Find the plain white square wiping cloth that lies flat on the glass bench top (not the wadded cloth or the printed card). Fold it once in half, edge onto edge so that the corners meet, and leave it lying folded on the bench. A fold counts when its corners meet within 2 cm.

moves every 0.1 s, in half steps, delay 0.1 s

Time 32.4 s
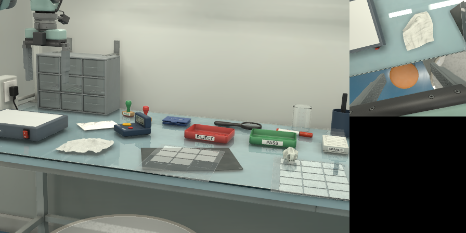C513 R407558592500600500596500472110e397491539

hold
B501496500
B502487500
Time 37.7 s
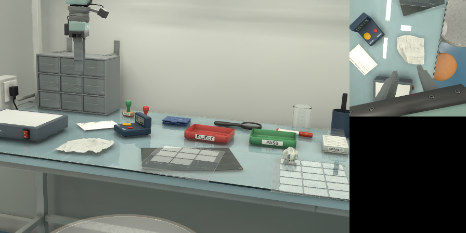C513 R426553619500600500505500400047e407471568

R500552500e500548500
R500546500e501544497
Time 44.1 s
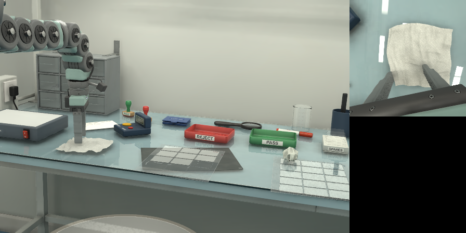C513 R425611623501600502506502400073e408523571

R496478491506464493500
R499482487505464491500
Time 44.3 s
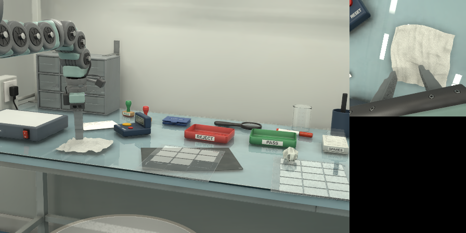C513 R424608622504600505521504402050e406524567

R496478491507464491500
R498482490506466493500e509522461
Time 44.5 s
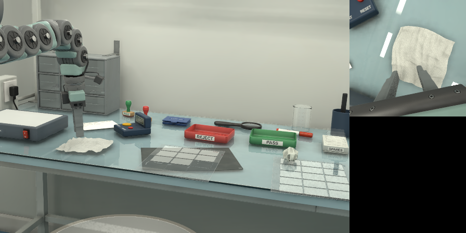C513 R424605621506599509535506406046e405525563

R498482490506468493500e537538460
R499484492506470493500e556542463
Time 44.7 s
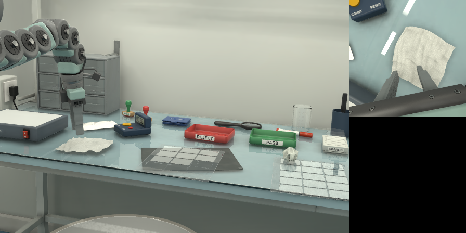C513 R423603620507599512546507412046e405527559

R493490488504470494500e562538467
R491490484504468494500e565530470
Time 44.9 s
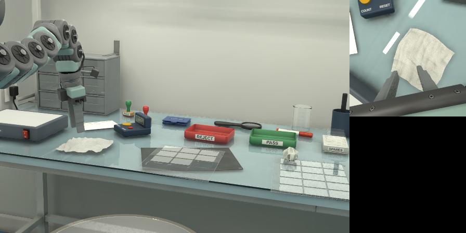C513 R423601619509598515556507417046e410532555

R490490482504466494500e563526470
R489492481504464494500e558524473
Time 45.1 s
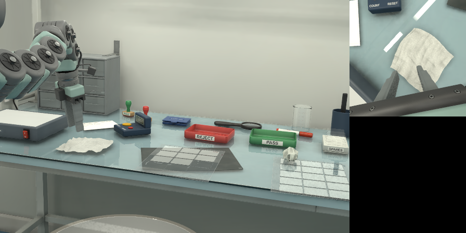C513 R422600618510598517563507423046e417535551

R489492481505464496500e552520475
R490490482507466495500e547522478
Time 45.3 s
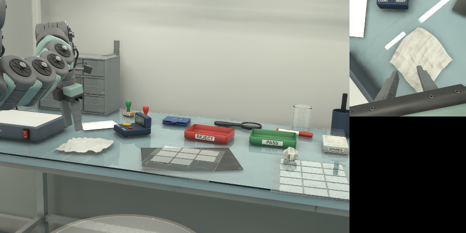C513 R420599615510597521576506435046e423538549

R492492482507466495500
R490490482507464495500
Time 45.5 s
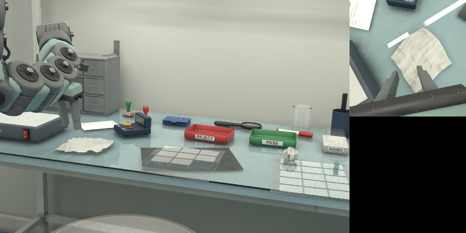C513 R420598614510597524582506443046e427540546

R491490484505464496500
R492492482504466494500
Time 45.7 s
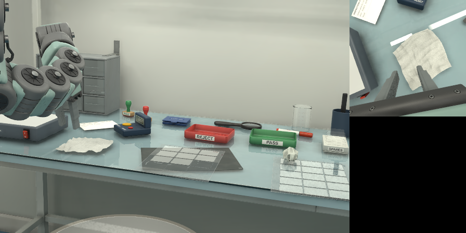C513 R418596612509596528590504458046e431541543

R489494481506468493500
R490496482505470496500
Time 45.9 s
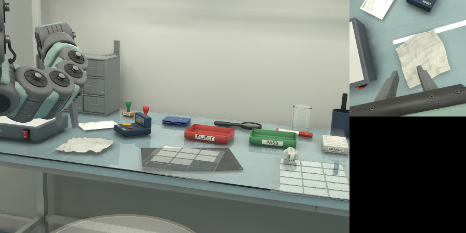C513 R417595610508595531595502469046e434541541

R493496488503476497500
R495496493504484498500
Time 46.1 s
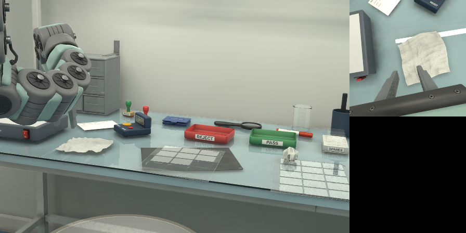C513 R416595608506594533598501480046e437542538

R497498497502492499500e502512499
R499500498500496500500
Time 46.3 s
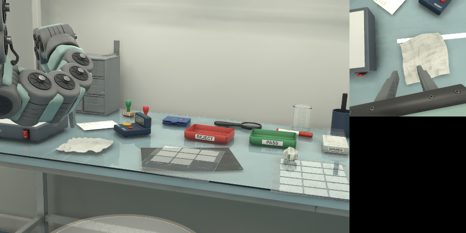C513 R416595607505594535599500484046e438542537

hold
hold
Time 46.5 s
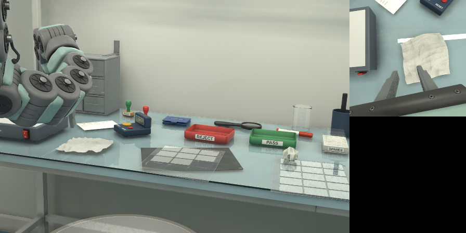C513 R415595607505594535599500486046e438543537

hold
R501504506500500500482
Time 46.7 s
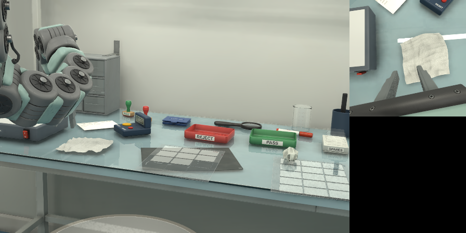C513 R416595607505594535599500486046e438543537

R501510513
R499520522500502500500
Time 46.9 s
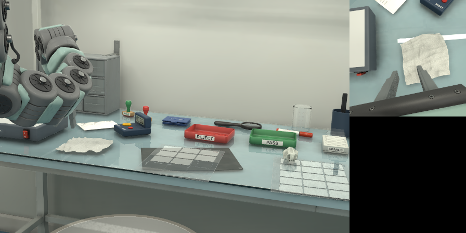C513 R416596608505594535599500486046e438543537

R500532530
R502544534500502500500
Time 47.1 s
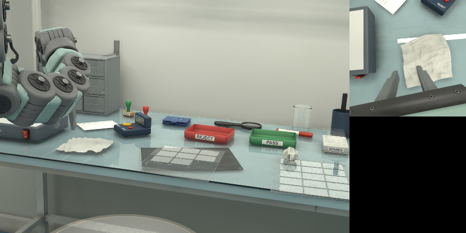C513 R416598610505594534599500485040e436544538

R502550530500502500500
R502550519
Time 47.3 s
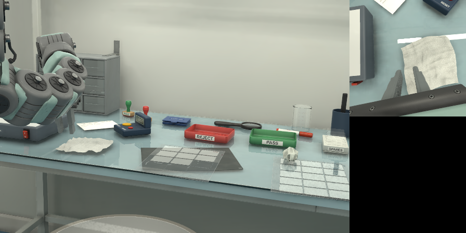C513 R416603614505594533599501484028e433546540

R501542513
R502532506
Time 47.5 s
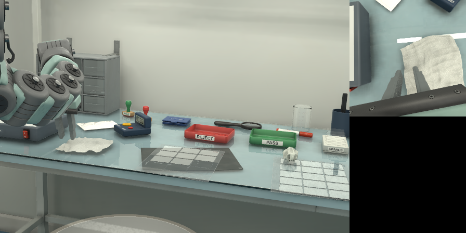C513 R416607615505594533599501484028e431549541

R501520502
R500514500
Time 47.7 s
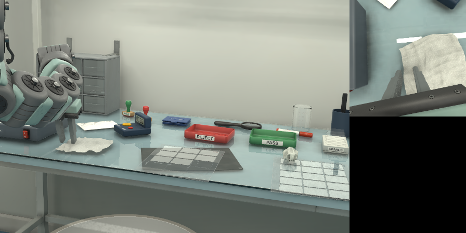C513 R416611616505594533599501484028e430551540

R500510500
R500506500
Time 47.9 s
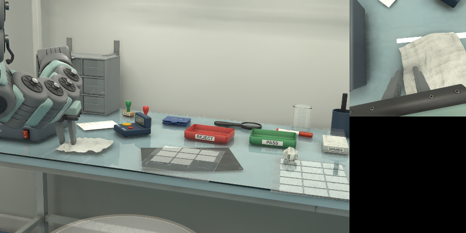C513 R416613616505594534599501484028e430552540

hold
hold
R500504500500500500472
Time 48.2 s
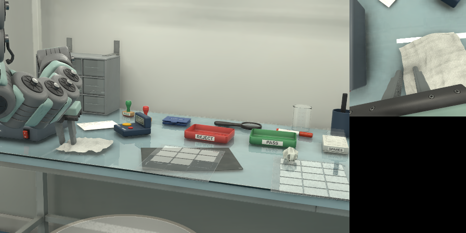C513 R416613616505594534599500484028e430552540

hold
hold
hold
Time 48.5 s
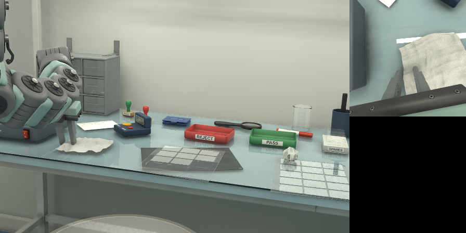C513 R416613616505594534599500484028e429552540

R499504498
hold
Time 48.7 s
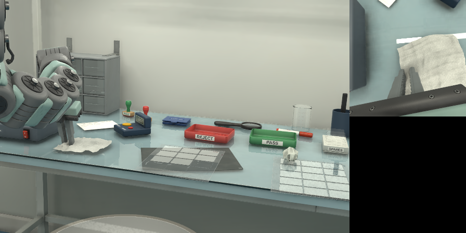C513 R416613616505594534599500484008e429552540

hold
R502506499
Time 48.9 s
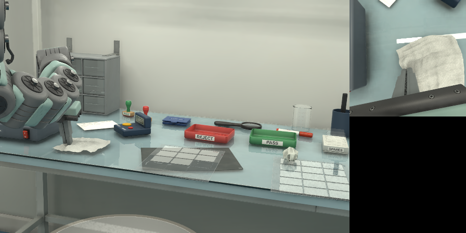C513 R416613616505594534599500484002e429553540

hold
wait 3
R499498498502500504500
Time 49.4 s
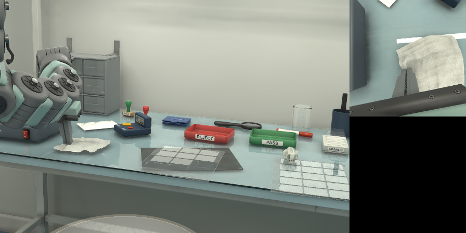C513 R416613617505594534599500484002e429553540

R501492497502502510500
R503482497502502519500
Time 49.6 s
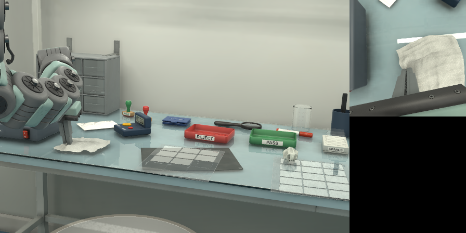C513 R416612616504594534599502484002e430553540

R506474498504500529500
R510470498506500534500
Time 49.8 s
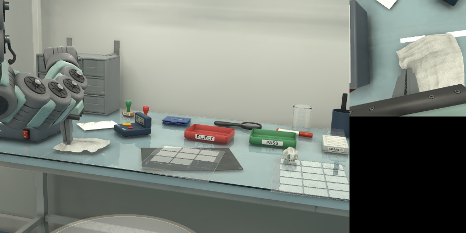C513 R416610616497594535598510483002e433552539

R514470496507500536500
R516472497506500539500
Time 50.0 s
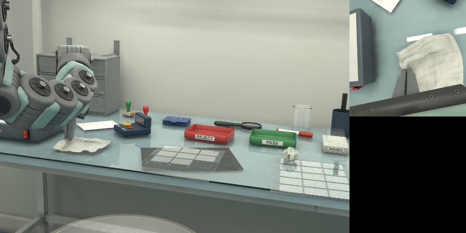C513 R417607616485592537596522483002e440552537

R521474498506500539500
R523478497506498539500
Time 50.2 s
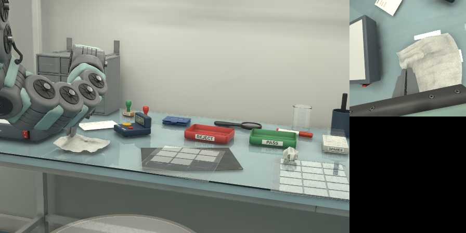C513 R419604615473588539592536484002e446553534

R524482496508498538500
R526486495508500538500
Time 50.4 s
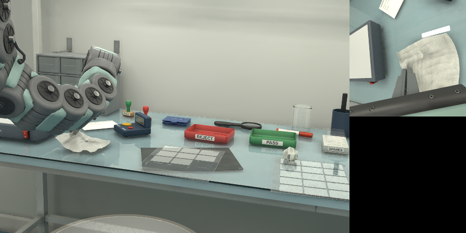C513 R422602615460582541586549486002e452555532

R530488494507500536500
R536492493505500537500
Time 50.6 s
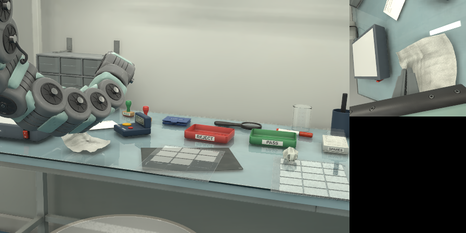C513 R424600614450575543579560487002e457558530

R541496493507500536500
R549508492506502530500
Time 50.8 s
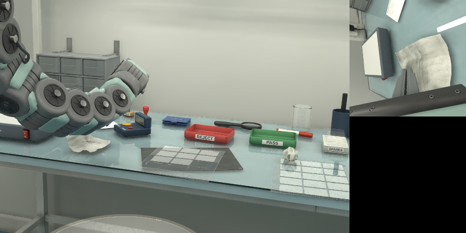C513 R429599614440566544570571488002e462560528

R553518492504500524500
R551528493503500516500
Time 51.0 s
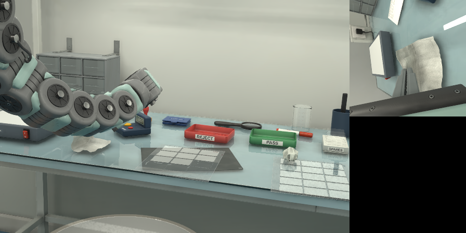C513 R432600613435560546563577490002e466563527

R545532494500500511500
R530526494500500504500
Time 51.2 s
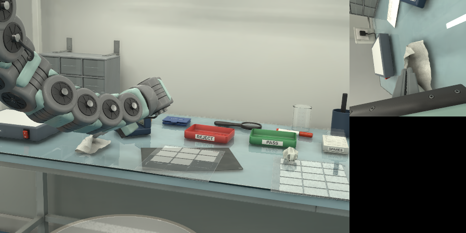C513 R439604612430554546557582491002e469564527

R518516497501500502500
hold
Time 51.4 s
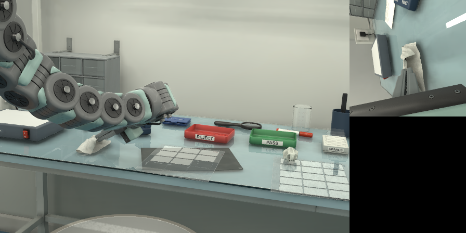C513 R442606612429553546556583491002e470564528

hold
R500502500
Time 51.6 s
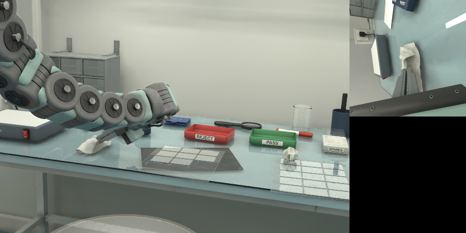C513 R443607611429553547556583491002e471564528

hold
hold
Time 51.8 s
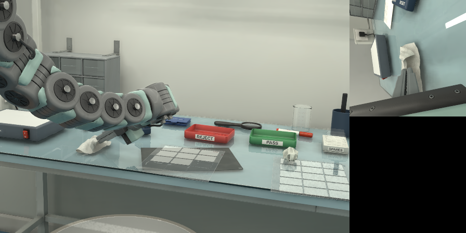C513 R443607611429553547556583491002e471564528

hold
hold
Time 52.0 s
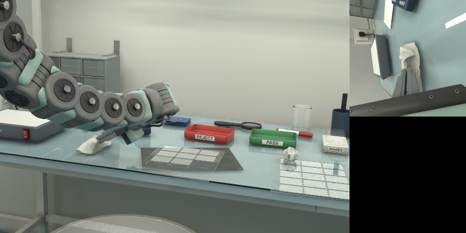C513 R443607611429553547556583491002e471564528

hold
R502506499
R503514497499500503500
R502516495
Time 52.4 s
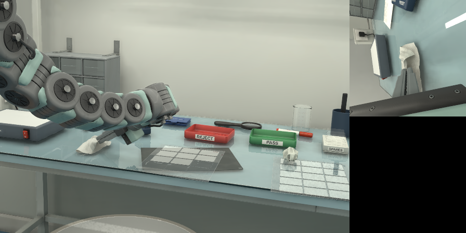C513 R443607611429553546556583491002e471564528

R501514497
R499508498
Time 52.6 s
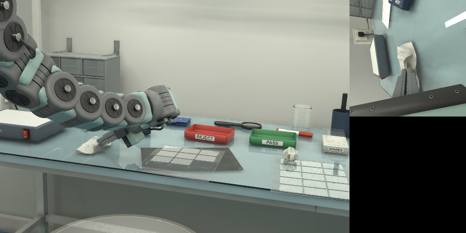C513 R443609611428552546555583491002e471564528

hold
R500500500
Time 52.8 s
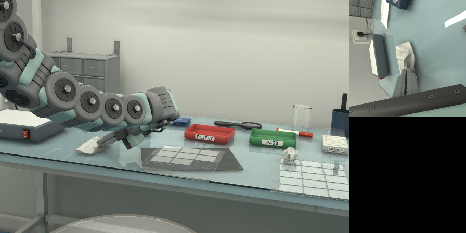C513 R443610611428552546555583491002e471565528

hold
R498500501500500500518
R500498500
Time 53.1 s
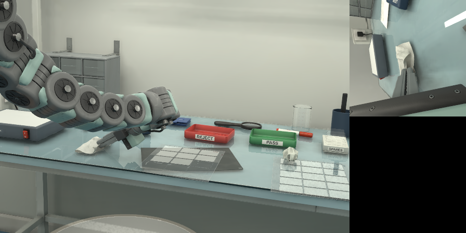C513 R443610611428552546555583491002e471565528

R500496500502500499500
R500492500
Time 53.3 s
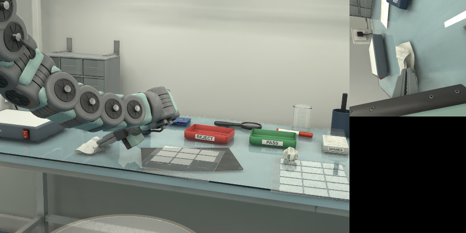C513 R443610610428552546555583491002e471565528

R500494500
R502498499
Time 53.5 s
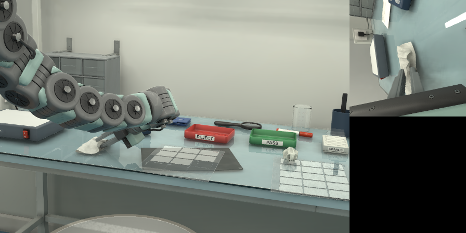C513 R443609611429552547555583492018e471565528

R502498499
R506498498
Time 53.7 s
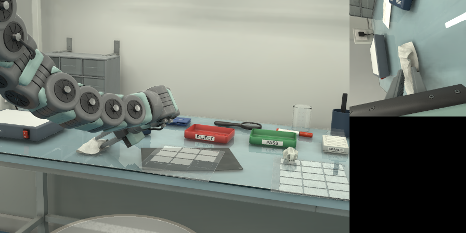C513 R443609611429552547555583491020e471565528

R514496496
R528492494499500498500
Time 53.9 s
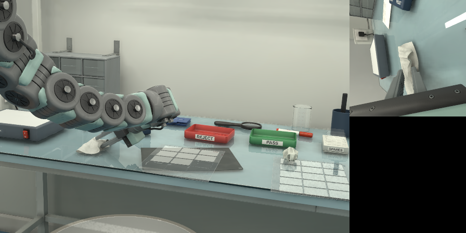C513 R443609611429552547555583491020e471564527

R541486493499500494500
R538480492497500482500
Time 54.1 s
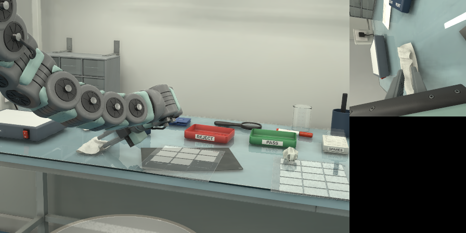C513 R446608610429553547555583491020e472563527

R530478489494500472500
R521478489495500467500
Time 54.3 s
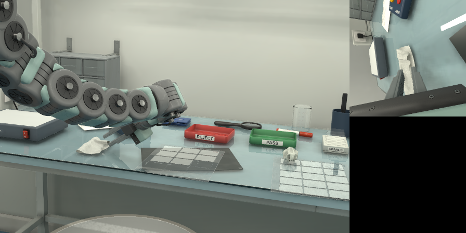C513 R451606609432557546560579490020e474561527

R520478487494500466500e492464486
R520478485494500466500
